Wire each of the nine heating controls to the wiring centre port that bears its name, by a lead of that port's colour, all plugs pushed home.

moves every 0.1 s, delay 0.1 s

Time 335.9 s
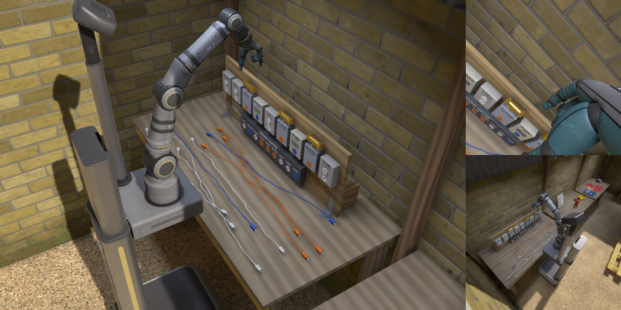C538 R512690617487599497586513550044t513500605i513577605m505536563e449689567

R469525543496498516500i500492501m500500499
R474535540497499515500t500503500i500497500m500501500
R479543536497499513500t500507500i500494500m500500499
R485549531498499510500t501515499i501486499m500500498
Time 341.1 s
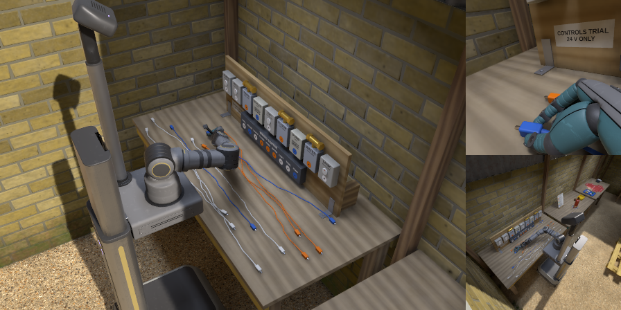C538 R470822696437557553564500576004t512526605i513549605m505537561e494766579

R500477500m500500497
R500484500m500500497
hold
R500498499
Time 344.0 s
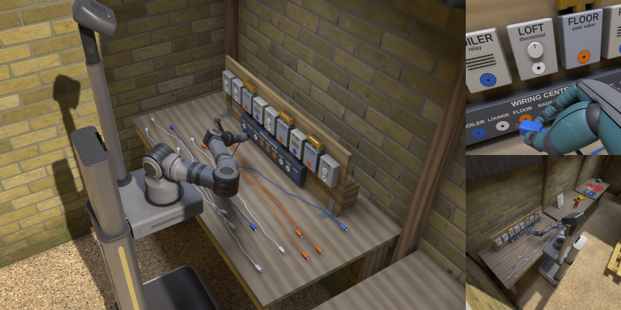C538 R511790638511559580599501486003t514527604i513549606m505538553e492753527

R534508453500522500500
R534508453499522500500e488501482
R534508453499522500500e488502483
R535508453499523500500e490504487
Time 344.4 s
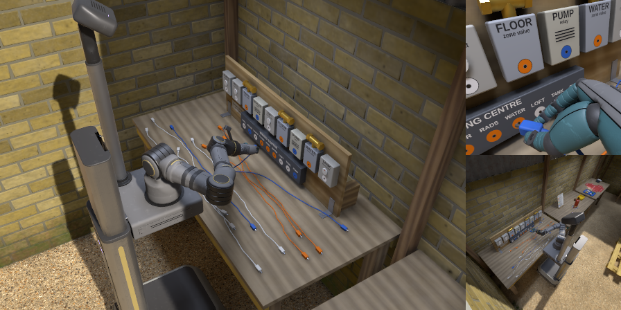C538 R524793621533560573591501458003t514528604i513549606m505538553e487754519

R535508454499523500500t500510497i502489496e491505488
R535511459499522500500t500507498i501492497
R535514465499522500500t500508498i501491497
R535521475499521500500t500507498i501492497m500500501
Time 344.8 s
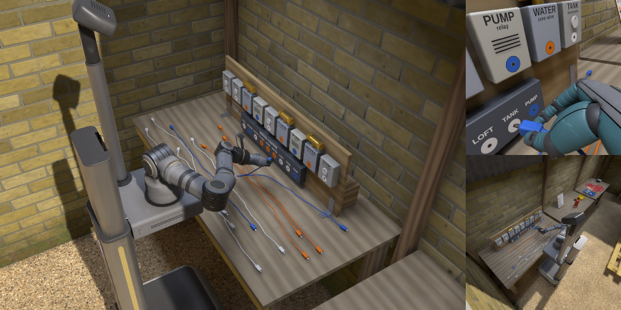C538 R537796606550560562578501437004t514527605i513549606m505538553e485756516

R535525485499521500500t500508498i501491497
R533529495499519500500t500510498e517521529
R530529501499517500500t501511497i502489497e516523532
R525527504499514500500t501512496i502488496m500500499e513520530
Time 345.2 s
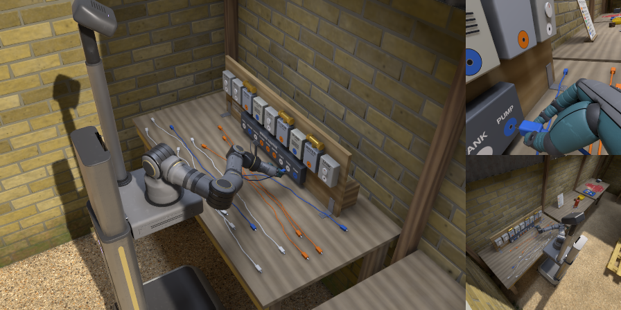C538 R552808601565561545557500418004t513527605i513549606m505538554e491763525

R520522504500511500500t501512496e509516525
R512513502500507500500i502487495
R506506501t501510497i502489496
Rt500507498i501492497
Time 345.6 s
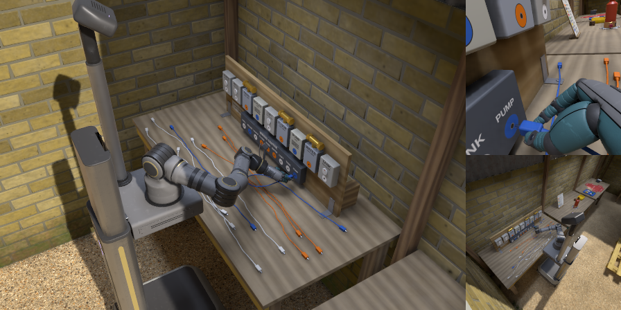C538 R557814601570561538548500412004t513527605i513549606m505538553e493767533

Rt500506499i501494498m500499501
Rm500499502
hold
Rm500500502
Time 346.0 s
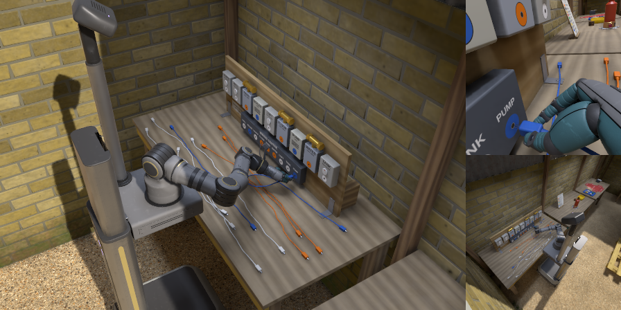C538 R557814601570561538548500412004t513526605i513549606m506537555e493767533

R500499499499499501500
R500499499499499502500
R501499500499499502500
R502499501
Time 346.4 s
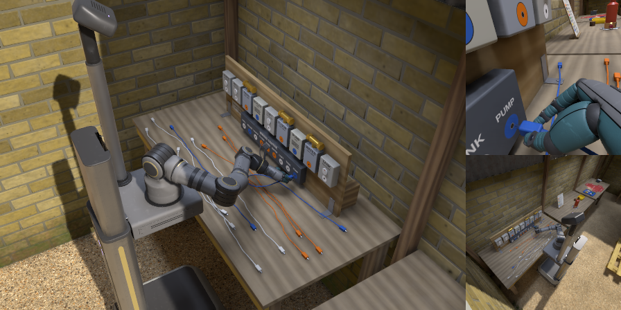C538 R557814601568562538548500413004t513526605i513549606m506537556e493767532

R503499502
R504499502
R505500502
R504500502
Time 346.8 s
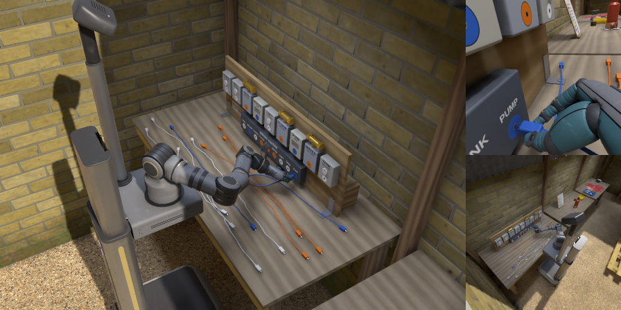C538 R558813602568563538549500413004t513527605i513549606m506537556e493767533

R503500502t502507498i501493498
Rt502508498i501492498
Rt503510497i502491497m500500499
Rt503510497i502489496m500500498
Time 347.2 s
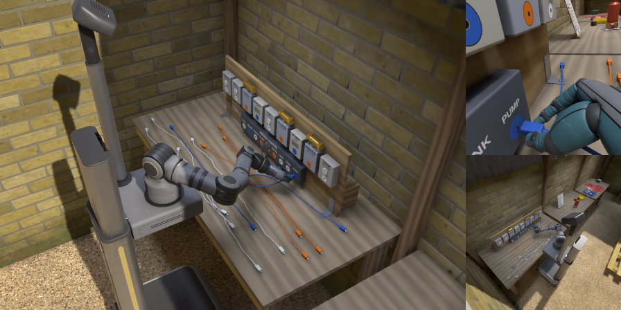C538 R559814602568563538549500413004t512527605i513549606m506537556e494767533

Rt503511497i502488496
Rt503512496i502487495m500500498
hold
Rt503515495i502485494
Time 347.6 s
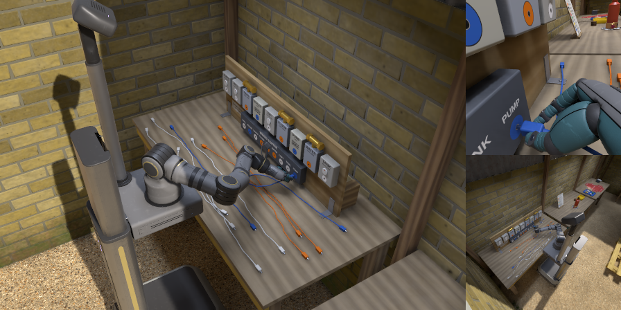C538 R559814602568563538549500413003t512527605i513549606m506537553e494767534

R503500502t504524490i504477489
R504500504t505529486i506472485
R505500505t505529486
R507501506i506471484
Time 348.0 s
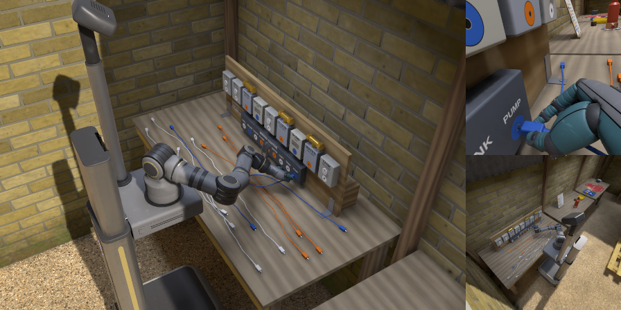C538 R559813603568563538548500413002t512529604i513549606m506537553e494767534

R508501507t506528487
R509501507
R508501507
Rt506528487
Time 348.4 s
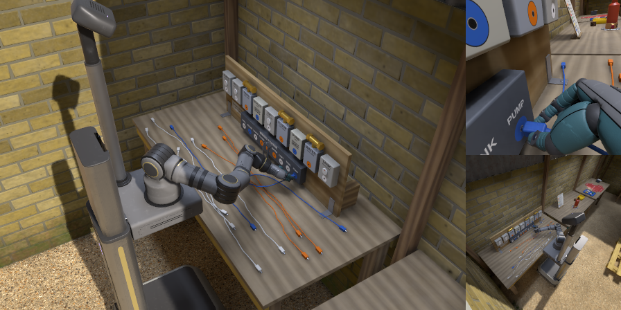C538 R560813603568563537548500412001t510529604i513549606m506537553e494767535

hold
hold
hold
hold
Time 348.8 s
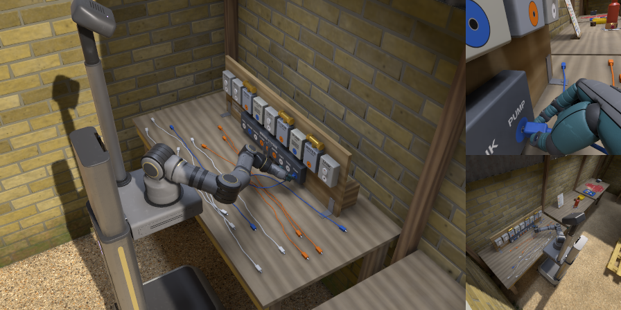C538 R560813603568563537548500412001t508530603i513549606m506537553e494767536

R505501507
R505501508
R504502509
R504502509
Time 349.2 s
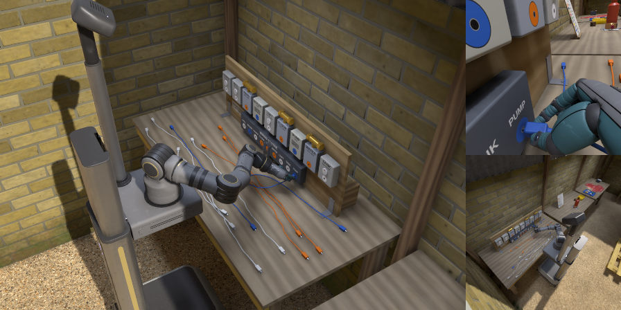C538 R560813603568563537548500412000t507531603i513550606m506537553e494767536

hold
hold
hold
R502502506501498499500t506520492i504476489
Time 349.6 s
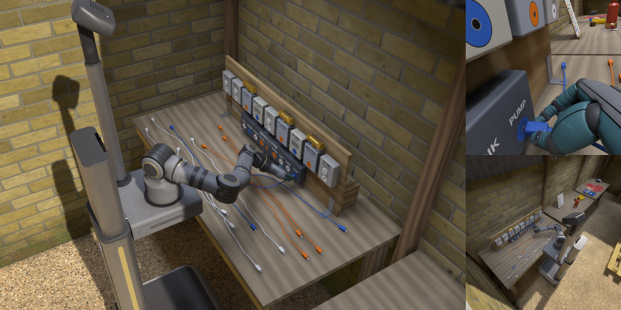C538 R560813603568563537548500412000t507531603i513551606m506537553e494767536

R499502503502498498500t502507498i501491498
R494503500502498497500t500499500i499500500
R491503497502498497500t499498500i499501500
R488503493502499497500i500500499e494503487
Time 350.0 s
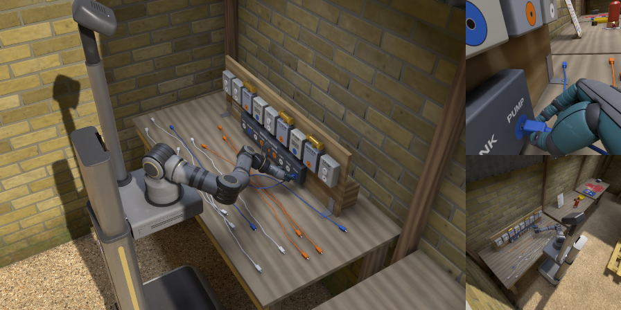C538 R559814603570560539549500413003t508529604i512554607m506537553e494767534

R487502490502499497500t499498499i500501499e493504487
Rt500495500i500504499m500500501e495503490
R496500497t503494501m500498503
Rt504495501i500503500m500499506
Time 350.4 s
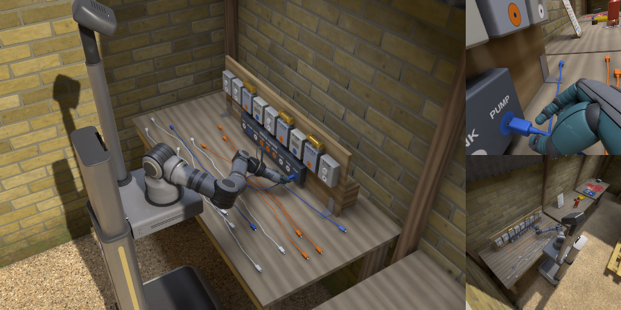C538 R555814601571557541550500413007t508526603i513555606m506537553e492768530

Rm500500507
Rt502498501m500500505
Ri500499500m500501504
Rt501503500i500496500
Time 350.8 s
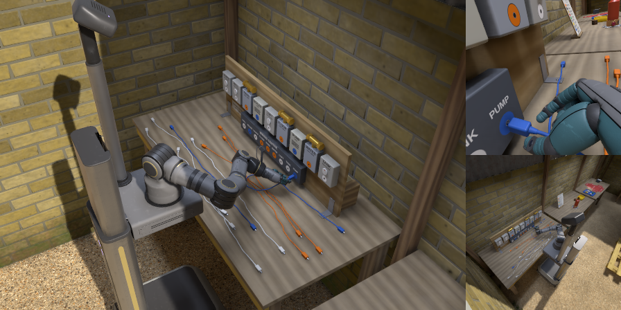C538 R555814601571557541550500413012t512522605i513557606m506536561e492768530

R499501499t501506500i500494500
R499502499t501506500i500494500
R499502499t501505500i501493500
R500501500t500505500i501494500
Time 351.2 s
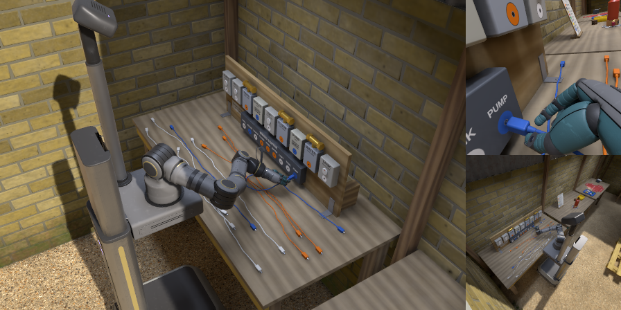C538 R555815600571557541550500413004t513528605i513551606m506537562e492768530

R501500501t500502499i500496499
R502500501t500507498i501493498m500500499
R503498502t500501499i500498499m499500500
R504497502t501505499i501494499
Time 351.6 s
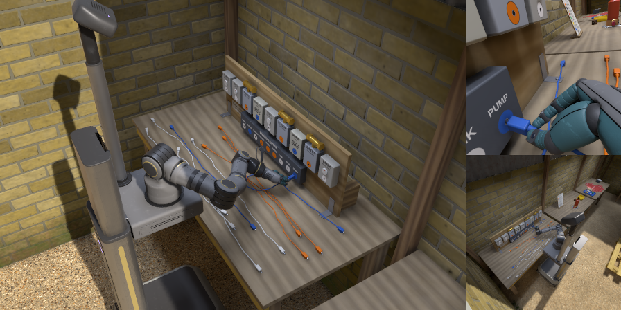C538 R555815601571557541550500413000t512531604i514547605m505537562e492768530

R506496503t501508498i501491497m500500497
R507497504t502510497i502489496
R508498505
R510499506t503508498i502491497m500500497
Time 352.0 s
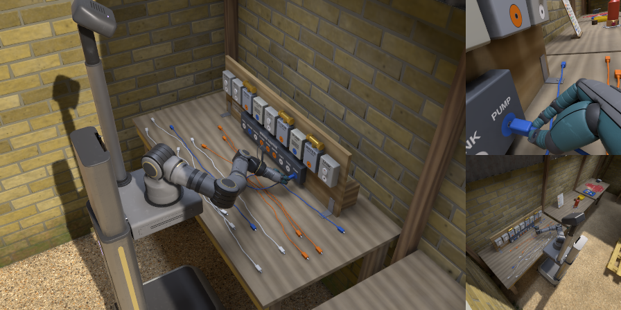C538 R556814601571558541550500413000t511532604i514546605m505537559e492768531

R511500506
R511501507t503507498m500500497
Ri501491497
R508501506t503506498i501492497m500500498
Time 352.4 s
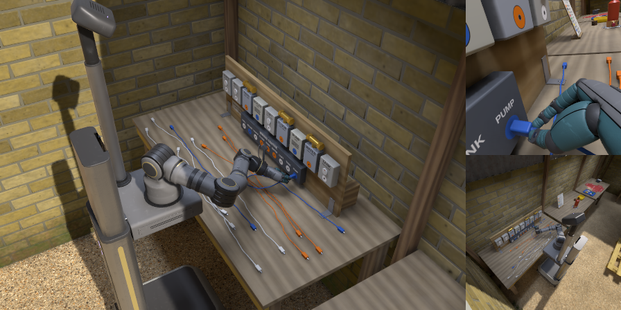C538 R557813601571558540549500413000t511532604i514546605m505537556e493767532

Ri501493498m500500498
Rt502505499i501494498
hold
R507501505
R503500502t502499500i500501500m500500502
R499500500t502486501i499515501m500498503
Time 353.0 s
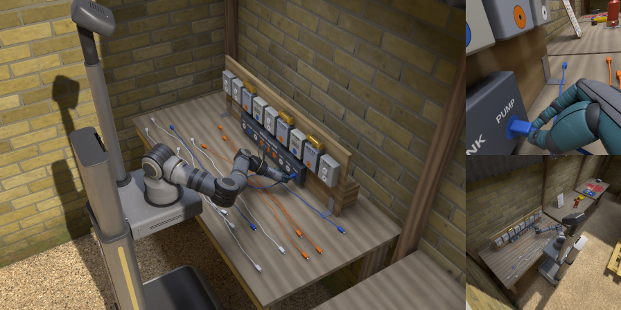C538 R557813601571558540549500413000t511531604i514546605m505537554e493767532

R497500498t502478500i499523500m500499506
R495498497t501479500i499523500m500500503
R490492493i500515499m500500503
R483485491m500501503e494496486
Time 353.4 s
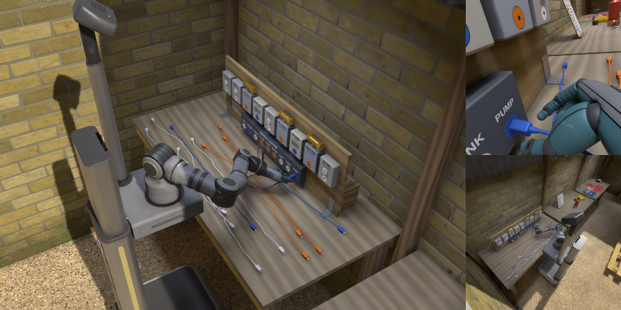C538 R556813601571557541550500413028t512512605i513567606m505536559e492766530

R475478493500498500500i500502500e492493482
R469476499500494500500e492491483
R466481515500489500500e497491492
R466491531500484500500e502494500
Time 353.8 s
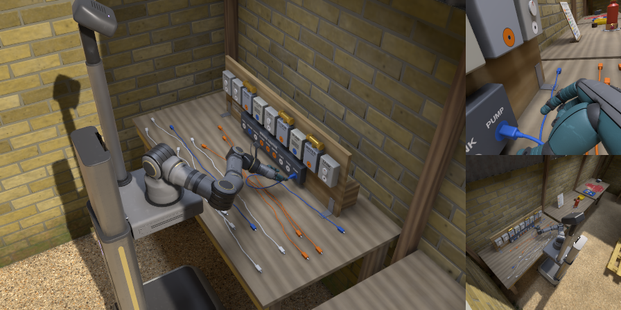C538 R546805599569557544554500416034t512508604i513571605m505537562e490763524

R468497543500480500500e506497510
R470501547500479500500e508499514
R471502547500479500500e508501516
R471502547500479500500
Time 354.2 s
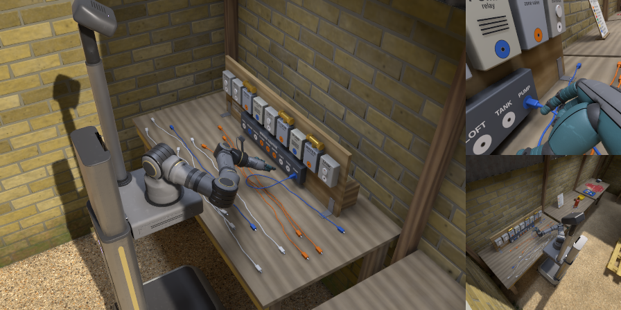C538 R533804615556557560573500431034t512508604i513571605m505537562e492763529

R471502548500478500500
R471501548500478500500
R471501548500479500500e508502521
R471501547500479501500
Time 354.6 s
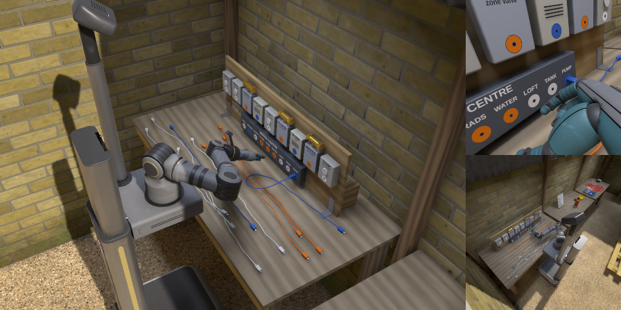C538 R521805633538557573589499454034t512508604i513571605m505537562e496762537

R472502548500479501500
R472502548500478500500
R471502548501478500500e505500526
R471501548501479500500e504502526
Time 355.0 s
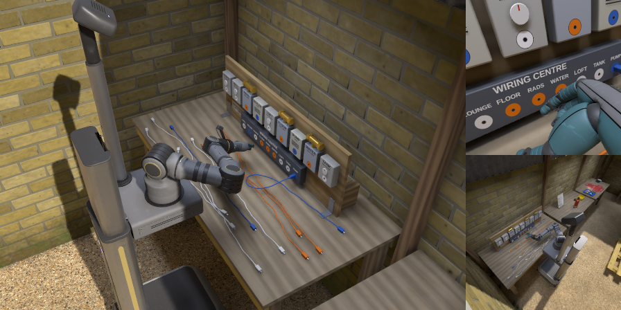C538 R509806652517558580598500480034t512508604i513571605m505537562e498762547

R472501548500479500500e503502528
R472502548500479500500e502501530
R473502548500479500500e501500530
R475504548501479501500
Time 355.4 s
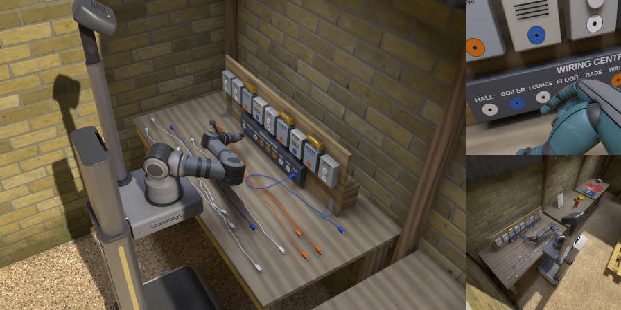C538 R497806670494558582600500507034t512508604i513571605m505537562e499763558

R480509548500478501500
R486514546500479500500
R493520544500479500500
R498524541501481500500
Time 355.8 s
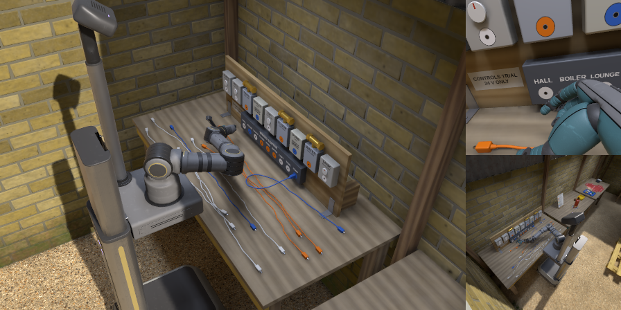C538 R489810688472558577594500534034t512508604i513571605m505537562e497762571

R502523534501484500500
R504520524500488500500
R504512513500493500500
R503505505500497500500
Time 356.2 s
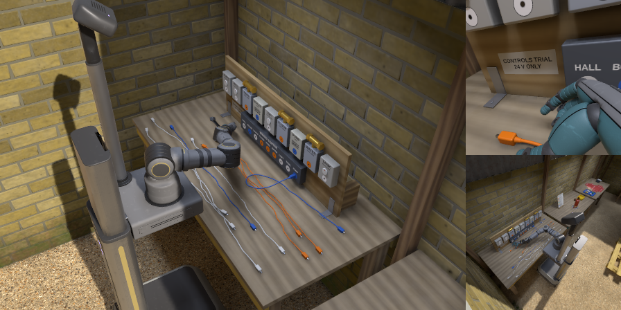C538 R488819700457557570585500552034t512508604i513571605m505537562e494764580

hold
hold
hold
R497501506t500506500i500495500
R492503513
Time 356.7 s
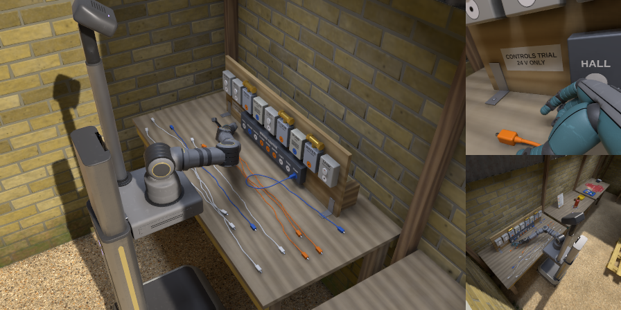C538 R489819700456557569585500553034t512508604i513571605m505537562e494765580

R489506518
R488508519t500504500i500495500e489510517
R490510516t500504500i500495500e489512515
R493512512i500494500e490512511
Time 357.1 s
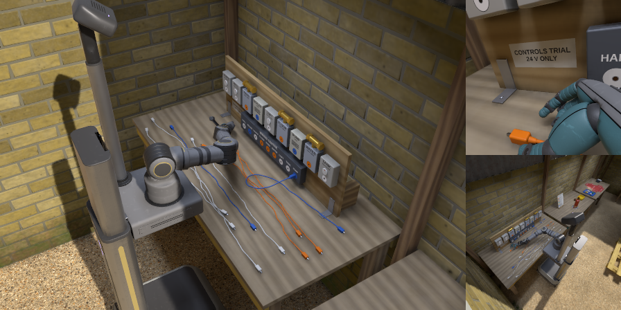C538 R485821706456557569585500553025t512513604i513566606m505537562e491767586

R497511506t500504500i500494500e493510506
R499509502t500504500i500494500e495509503
Rt500504500i500494500
R500502500t500504500i500494500
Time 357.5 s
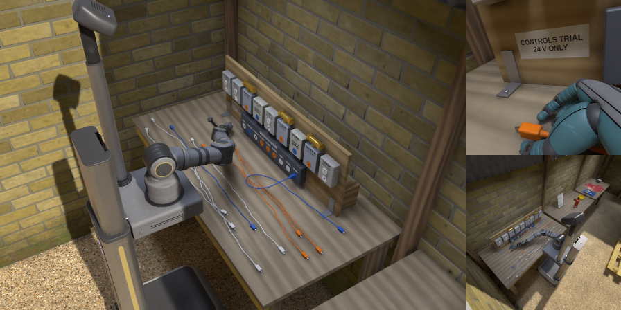C538 R483826710456557569585500553018t513518604i513559606m505537562e488771590

Rt500504500i500494500
Rt500505500i501494500
Rt500505500i501493500
R500499499t500505500i501493500
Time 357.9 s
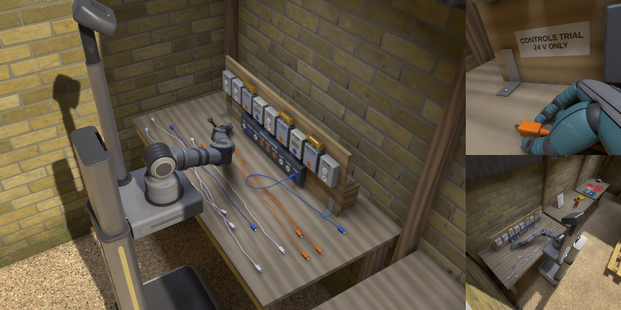C538 R483826710456557569585500553009t513522605i513551606m505537562e487771590

R500496499t499505500i500493500
R501492500t499502499i500496499
R501486500t500505498i501493497
R501481499t501510497i502490496m500500497
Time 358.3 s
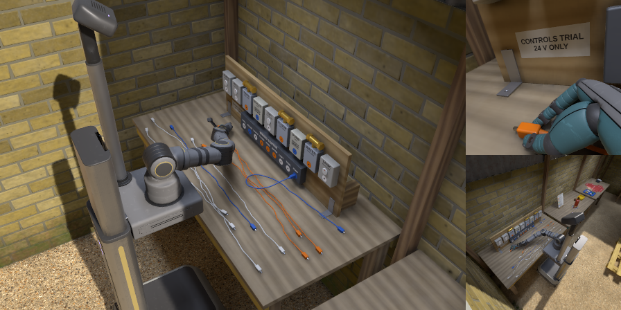C538 R483825710457557569585500553006t513524605i513547606m505537562e488769590

R500477499t501511497
R500477499t501507498i501495498
R500483499500499500500t501505499m500500497
hold
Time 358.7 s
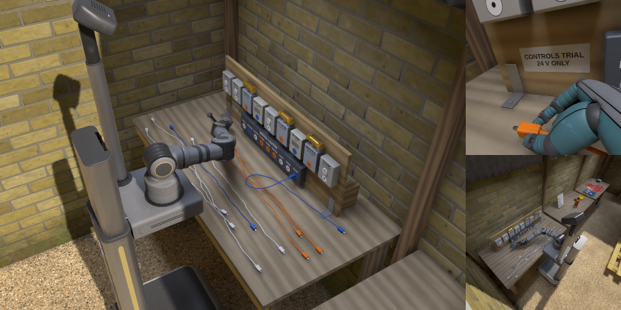C538 R483818710457557569585500553005t513525604i514547606m505537559e489764589

Rm500500497
hold
hold
R500493493499504501500
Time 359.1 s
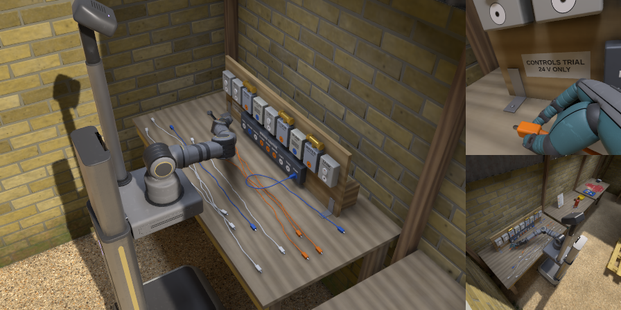C538 R483816710456557569584500554005t513524604i514547605m506537556e490762589

R500485485497508502500
R500475475494512503500
R500469469493515504500e511469482
R500467464492517504500t501507499e508468481
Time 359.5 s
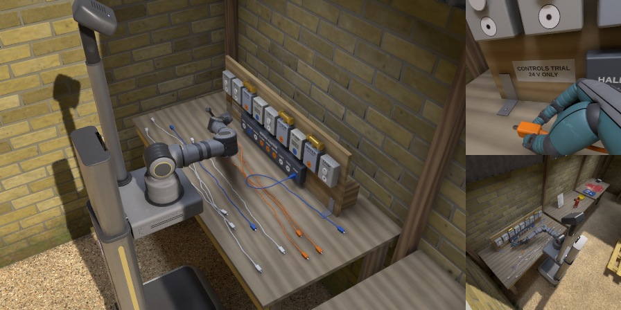C538 R483808702464560571591506541005t513524604i514547605m506537556e493754584

R500466462491518504500t501508498i501494498e506468482
R501467462491519504500t501509498i501493498m500500499
R502468462491519505500t501509497i501491497m500500498
R505471461492519504500t501510497i501490496
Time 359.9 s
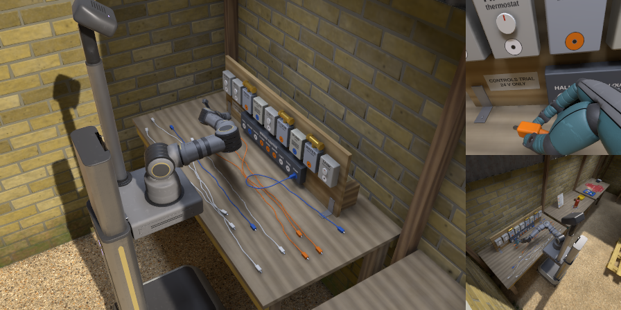C538 R484796688478566571597514518005t513525604i514547606m506537555e495742577

R507474461492519504500t502511497i502489496m500501498
R512480460493520504500e500482483
R517487460494520504500e501488481
R524497458496520503500t501511497m500500499e502493479
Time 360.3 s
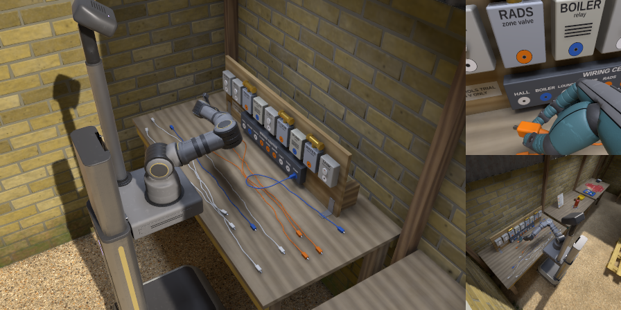C538 R489789673492572569598519491005t514525604i514547606m506538553e495734570

R530504457497521501500e502496479
R533508456499521499500e502498478
R533510457500521498500e502500478
R533510457500521496500e501499480
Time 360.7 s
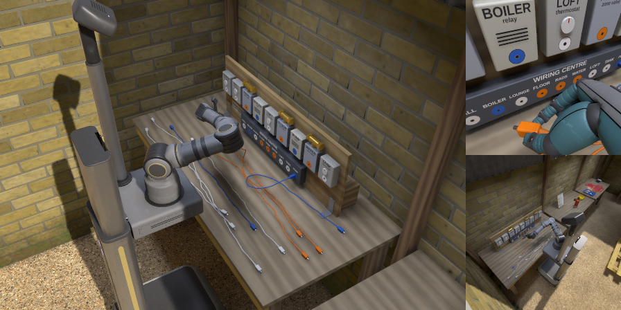C538 R501791657510573568592519466005t514525604i514547606m506538553e496733562

R532510457500521496500t501507498i500492497e500499483
R532510458500521495500t501506499i500493498e500499485
R532511461501520495500t501505499i500495498m500500501e501503487
R532515467501520494500m500499502e502507495
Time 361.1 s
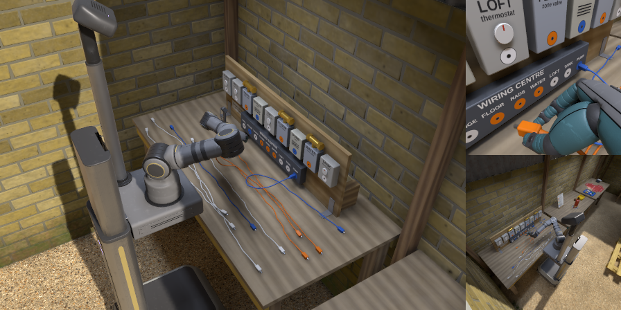C538 R514795642532571563581514442005t514525605i513547606m506538553e497733555

R532519474500520493500e503510505
R532523483499519492500t500505499m500499502e504516516
R531526491499518492500
R529529498499517492500
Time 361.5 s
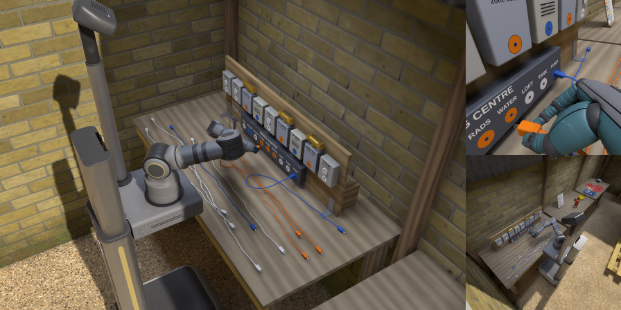C538 R527803634553567552565508424005t514525605i513547605m506537555e498739559

R526528502499515492500t500507498i501493498
R522524503498513493500t500508498i501492498m500501499
R517519502499510494500t500509497
R510511501499506496500t499508498m500501498
